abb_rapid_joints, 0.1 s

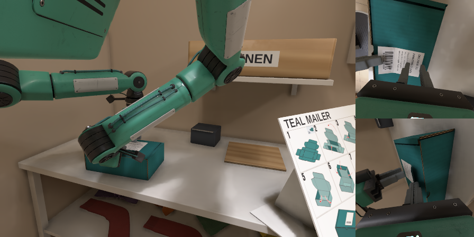R joints 61 14 -127 103 -9 -95 43, 499 -38 92, 90 -3 -44, -43 13 -89, 0. L joints 48 1 -66 68 43 -91 -49, 588 -69 100, 0 0 -100, 96 -28 0, 26. Torso joints 818. Base. Camera -163 -215 377, 97 -1 -26, -1 -100 2
T_ROB_R: MoveAbsJ [61.2,13.8,-126.6,103.3,-9.4,-95.3,43.1], vmax, fine, tool0;
T_ROB_R: g_MoveTo 0.2;
T_ROB_L: MoveAbsJ [48.0,0.6,-66.0,67.9,42.6,-91.3,-48.7], vmax, fine, tool0;
T_ROB_L: g_MoveTo 25.8;
Set_torso [818.2];
Set_base [0.0,0.0,0.0];

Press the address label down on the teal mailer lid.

T_ROB_R: MoveAbsJ [61.2,13.9,-126.6,103.3,-9.2,-95.0,43.2], vmax, fine, tool0;
T_ROB_R: g_MoveTo 0.0;
T_ROB_L: MoveAbsJ [47.3,0.2,-66.5,66.1,41.9,-89.3,-49.3], vmax, fine, tool0;
